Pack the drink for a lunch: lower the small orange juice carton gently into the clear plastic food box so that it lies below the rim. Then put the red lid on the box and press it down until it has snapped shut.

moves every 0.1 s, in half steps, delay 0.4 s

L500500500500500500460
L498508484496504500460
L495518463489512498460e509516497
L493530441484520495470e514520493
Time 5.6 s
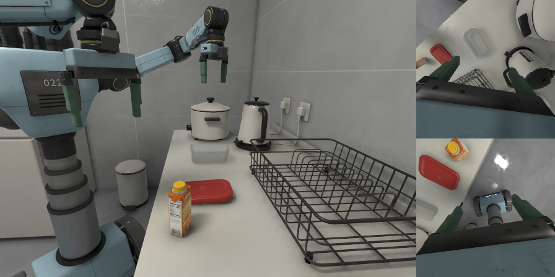C518 R450526351499600500436500423110e381482324 L506511449499600500564500577110e465475508

L492538424480526494500
L489542414475530494500
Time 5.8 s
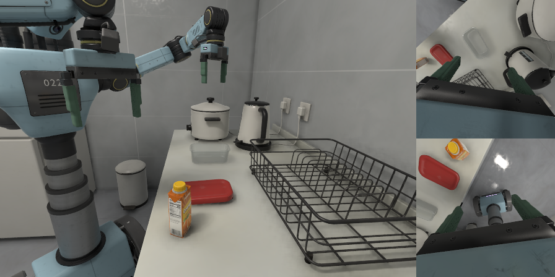C518 R450526351499600500436500423110e381482324 L506511448499600499565501576092e465476507

L486544410474530493500
L488544411475530494500
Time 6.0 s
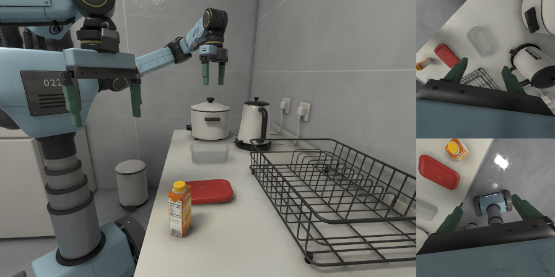C518 R450526351500600500436500423110e381482324 L505513444500600495568503573070e465477507

L489544410475530494500
L487542409474530493500e515508474
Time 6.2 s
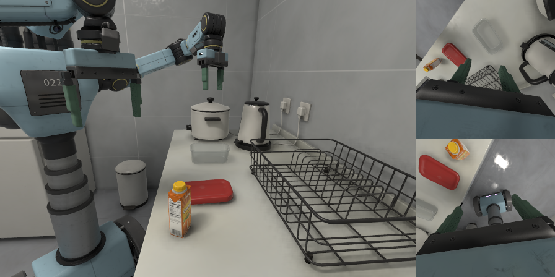C518 R450525351500600500436500423110e381482324 L504517435502599487576507565062e467478506

L486542410474530493500e514506471
L485542412474530493500
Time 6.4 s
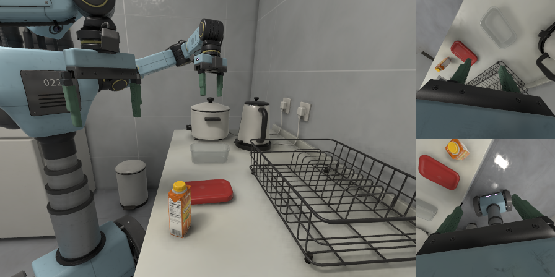C518 R450526351500600500436500423110e381482324 L503522426502598478582511556062e469480504

L486542410474530493500
L486542410474530493500
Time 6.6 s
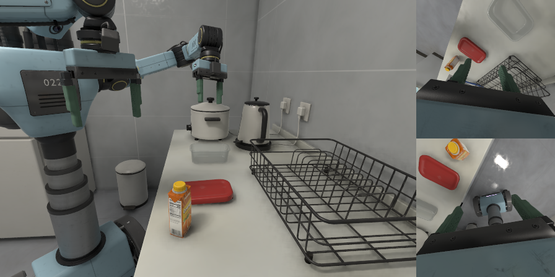C518 R450526351500600500436500423110e381482324 L501528414501594467590514542062e471482500

L486542410474530493500
L485540412474530493500e519524453
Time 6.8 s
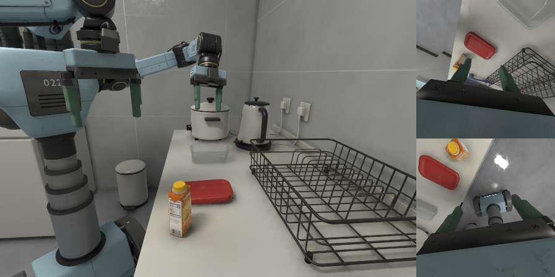C518 R450526351500600500436500423110e381482324 L500533404500591458594514531062e473483496

L485540412475530494500
L485540412477530492500
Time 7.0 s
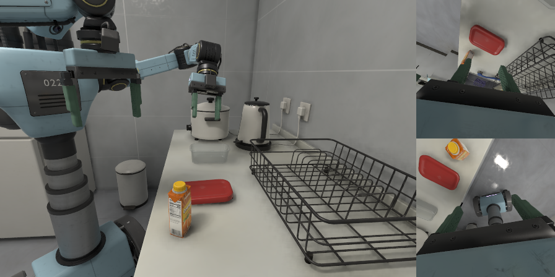C518 R450526351500600500436500423110e381482324 L498537395497587450597514519062e475485492

L483542411474530493500
L484540414474530493500
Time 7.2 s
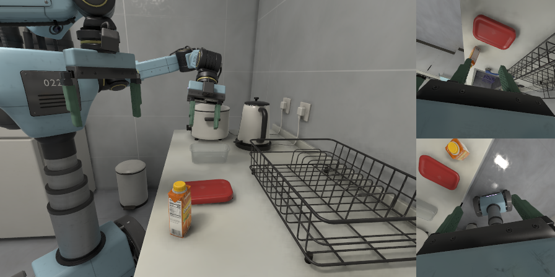C518 R450526351500600500436500423110e381482324 L497542385493582443599513506062e477488487

L485540416474530493500
L486534429478524493500e505550441
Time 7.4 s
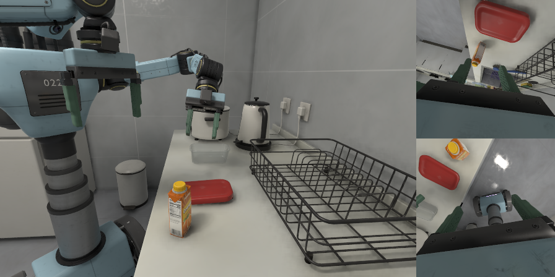C518 R450526351500600500436500423110e381482324 L495546376488577437599510494062e479492480

L489526450486516496500
L495514471491510496500
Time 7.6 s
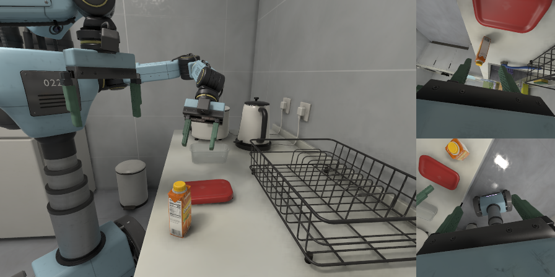C518 R450526351500600500436500423110e381482324 L493550367483571432598507482062e481498474

L498506484
L500502496497502501500
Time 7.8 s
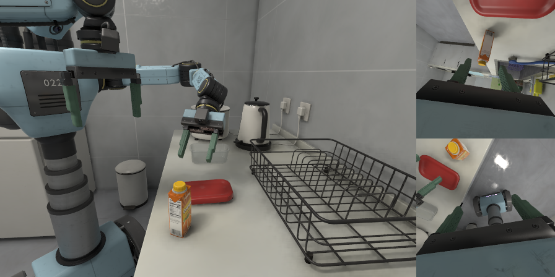C518 R450526351500600500436500423110e381482324 L492554359477566428596503472062e482504468

L499502497
L500500500500500500500
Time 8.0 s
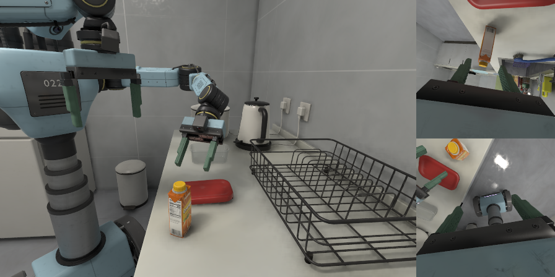C518 R450526351500600500436500423110e381482325 L491556355475564427595500468062e481507465

hold
hold
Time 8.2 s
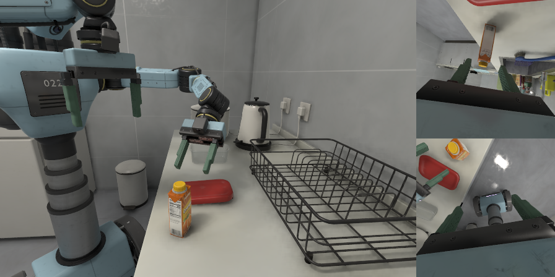C518 R450525351500600500436500423110e381482325 L491556354475563426595500467062e481508464

hold
L493520488500498500495
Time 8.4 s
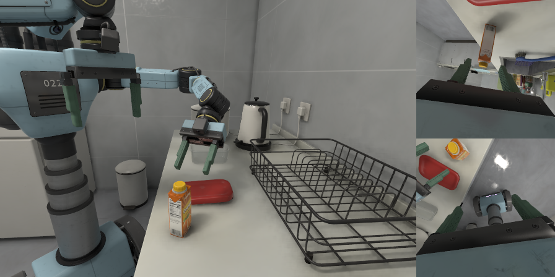C518 R450526351500600500436500423110e381482325 L491556354474563426595500467062e481508464

L487540475500496500500
L485556464500496500495
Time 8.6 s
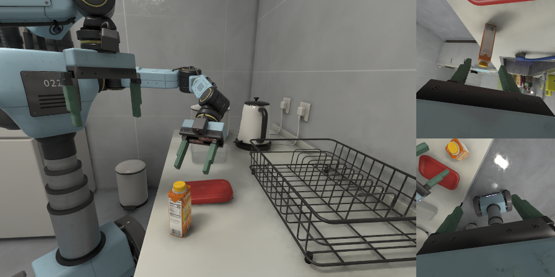C518 R450526351500600500436500423110e381482325 L491556354475563426595500467062e481508464

L487562461
L486560463500500500496
